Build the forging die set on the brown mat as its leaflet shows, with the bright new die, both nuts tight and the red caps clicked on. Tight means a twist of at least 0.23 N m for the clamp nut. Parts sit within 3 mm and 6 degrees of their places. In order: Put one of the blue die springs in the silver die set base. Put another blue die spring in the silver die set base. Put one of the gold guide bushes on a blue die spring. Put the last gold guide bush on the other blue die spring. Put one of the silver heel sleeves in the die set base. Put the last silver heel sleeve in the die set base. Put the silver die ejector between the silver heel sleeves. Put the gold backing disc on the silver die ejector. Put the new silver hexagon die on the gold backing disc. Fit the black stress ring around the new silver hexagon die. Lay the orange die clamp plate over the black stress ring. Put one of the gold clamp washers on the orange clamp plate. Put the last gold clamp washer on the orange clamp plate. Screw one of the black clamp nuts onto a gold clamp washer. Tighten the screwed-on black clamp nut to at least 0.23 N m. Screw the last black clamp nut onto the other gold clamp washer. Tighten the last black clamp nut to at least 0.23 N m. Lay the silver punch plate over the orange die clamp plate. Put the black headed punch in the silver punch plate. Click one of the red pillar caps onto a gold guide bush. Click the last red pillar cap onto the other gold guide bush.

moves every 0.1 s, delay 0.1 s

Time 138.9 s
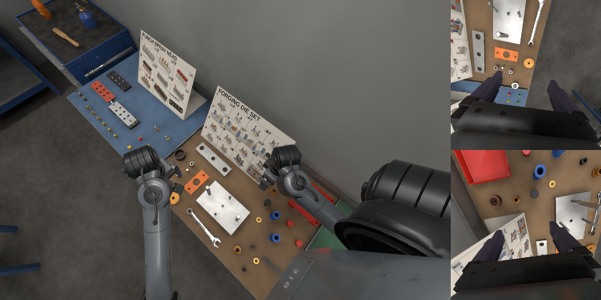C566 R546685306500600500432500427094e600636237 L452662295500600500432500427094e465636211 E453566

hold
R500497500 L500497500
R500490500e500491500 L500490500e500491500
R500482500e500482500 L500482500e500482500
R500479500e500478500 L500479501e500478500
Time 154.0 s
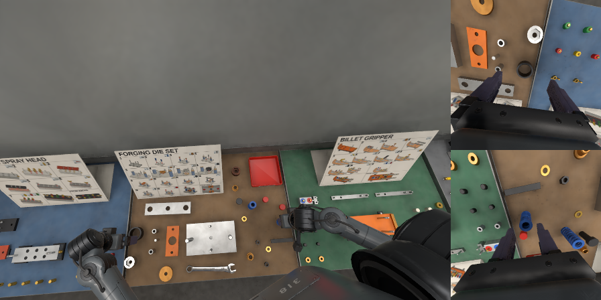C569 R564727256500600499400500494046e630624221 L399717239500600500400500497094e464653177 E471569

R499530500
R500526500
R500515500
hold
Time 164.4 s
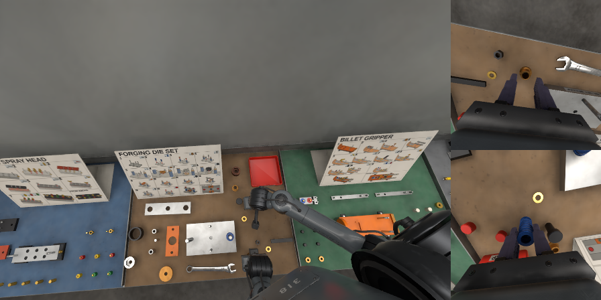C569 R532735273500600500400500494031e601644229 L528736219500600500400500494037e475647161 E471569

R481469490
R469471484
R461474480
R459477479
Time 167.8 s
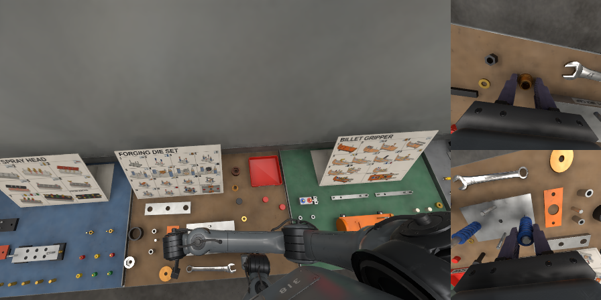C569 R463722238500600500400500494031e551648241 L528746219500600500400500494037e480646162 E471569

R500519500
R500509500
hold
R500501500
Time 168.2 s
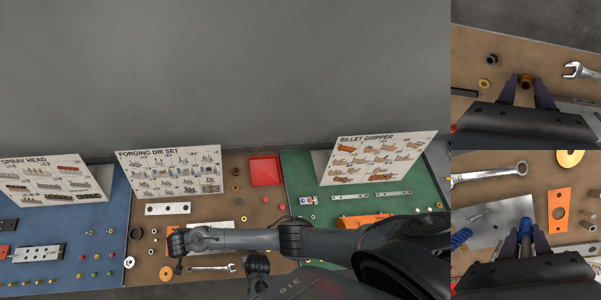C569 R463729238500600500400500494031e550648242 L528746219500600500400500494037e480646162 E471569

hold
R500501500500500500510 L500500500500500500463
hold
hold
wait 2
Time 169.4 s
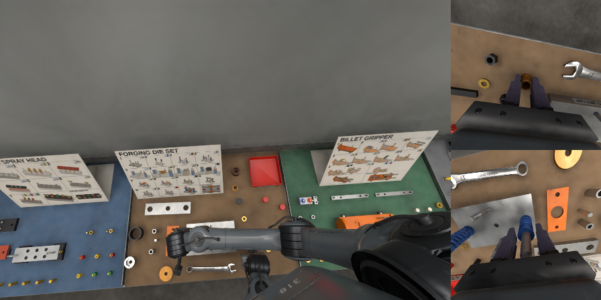C569 R463723239500600500400500494041e552649241 L528746219500600500400500494023e480646162 E471569

R502490543 L491473503
R505500553 L478469506
R509504553 L466470509500500500500
R515506551 L458472511
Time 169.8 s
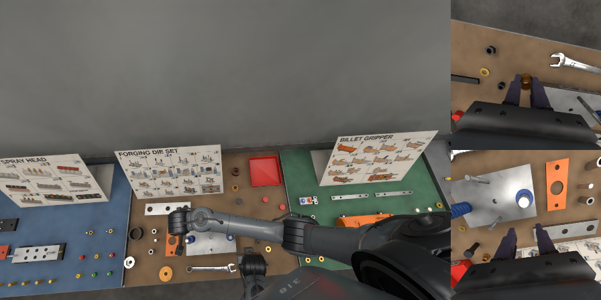C569 R466721259500600500400500494041e553649245 L519733222500600500400500494023e469647159 E471569

R520506549 L456474512
R527507545 L456476513
R532507542 L456476513
R537507537 L456476512
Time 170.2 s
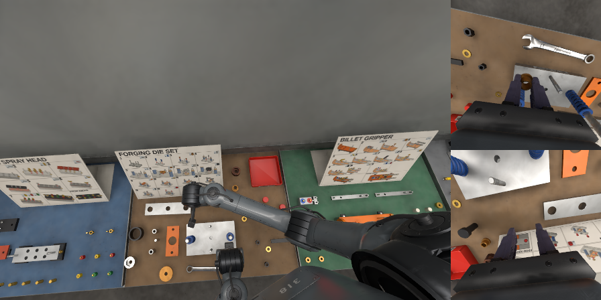C569 R477724280500600500400500494041e559649248 L500722227500600500400500494023e455647157 E471569

R541507532e524502503 L456477512
R546507526 L456477512
R549508522 L456476512
R549512516 L455478512
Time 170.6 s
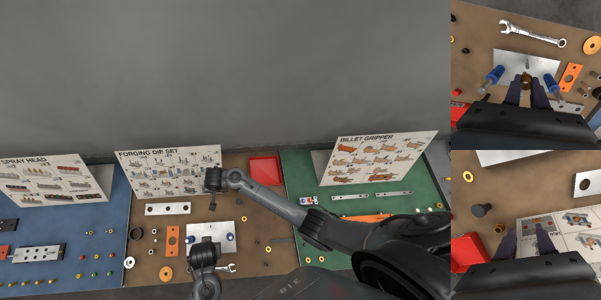C569 R497727292500600500400500494041e571650247 L480711233500600500400500494023e447645154 E471569

R545515512 L457481512
R536519507 L464488510
R523520504 L473496508
R511513501 L485500504
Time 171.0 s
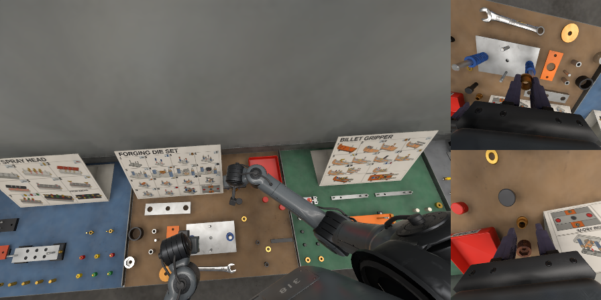C569 R513735295500600500400500494041e580649246 L464705237500600500400500494023e449645152 E471569

L495500501
hold
hold
hold
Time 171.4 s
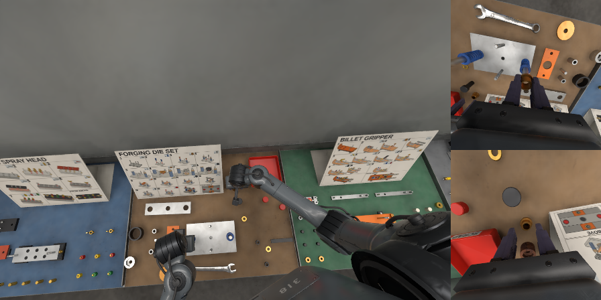C569 R514736295500600500400500494041e580649247 L463705238500600500400500494023e450645152 E471569

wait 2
R500511501 L501506501
R500521501 L501512501
R501522501 L501513501
R500519500e497499512 L501512500
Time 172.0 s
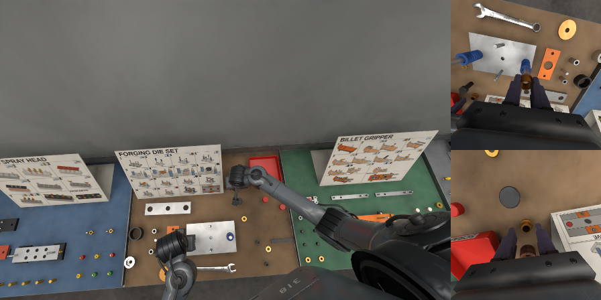C569 R514742295500600500400500494041e579649250 L464709238500600500400500494023e454645152 E471569

R500512500 L500519500
L501526500
L501523500
L501517500
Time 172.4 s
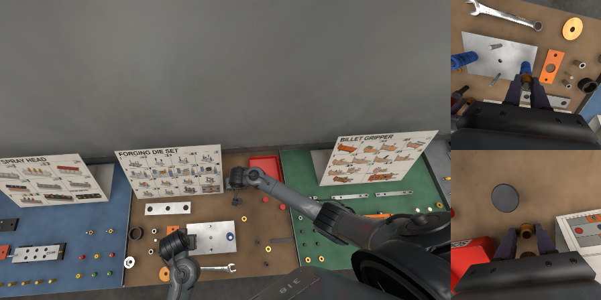C569 R514746295500600500400500494041e579649252 L463718238500600500400500494023e464646152 E471569

L501509500
hold
hold
R500500500500500500460 L501501500500500500510
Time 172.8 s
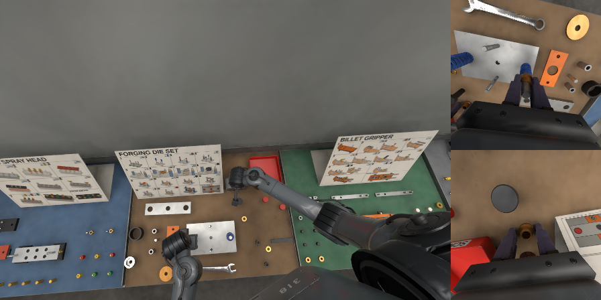C569 R514746295500600500400500494041e579649252 L463721238500600500400500494023e466646153 E471569

hold
hold
hold
hold
hold
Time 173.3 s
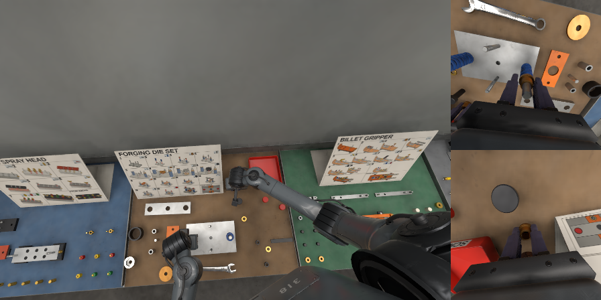C569 R513746295500600500400500494023e579649252 L464721238500600500400500494033e467646153 E471569

hold
hold
R499485497 L499484501
R499469492 L498468500500501500500
R497463481 L491461497500505500500
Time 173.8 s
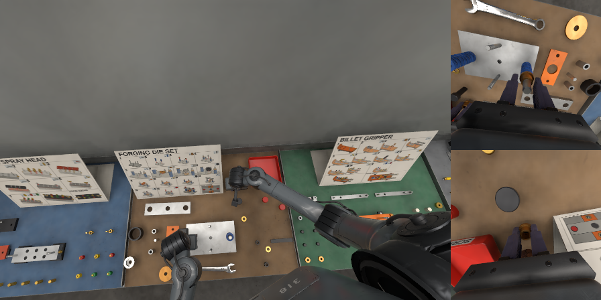C569 R513739294500600500400500494023e581649248 L463714238500600500400500494033e459645152 E471569

R496464469 L483465495500510500500
R495467460 L472489493499521500500
R495470457 L462514490499531500500
R495472456 L462526488500536499500
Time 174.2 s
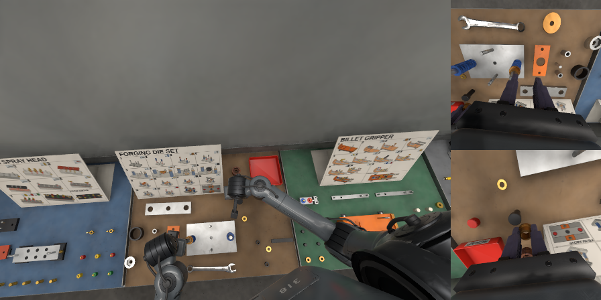C569 R511725278500600500400500494023e586649236 L452709235500600500403500525033e461644148 E471569

R494472455 L463528488500538500500
R494472455 L464528488500538501500
R494473456 L463527489500538501500
R494474455 L462528489500537500500
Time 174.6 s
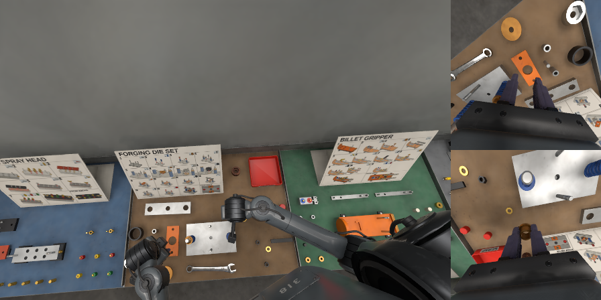C569 R508712258500600500400500494023e592647230 L435721230500600499432501574033e476644153 E471569

R494477457 L462528489501534500500
R495486462 L467524490501526500500e496505515
R496495471 L475518493500516501500e492504511
R498499484 L487509497500508501500e494502505
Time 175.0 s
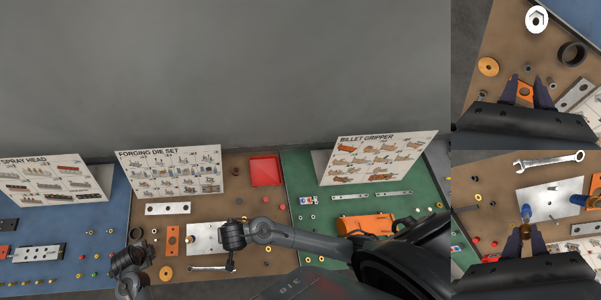C569 R506706242500600500400500494023e595646233 L421731226500600500467500594033e475647160 E471569

L496502499e498501500
Le499500499
R499500500 L500500500
hold
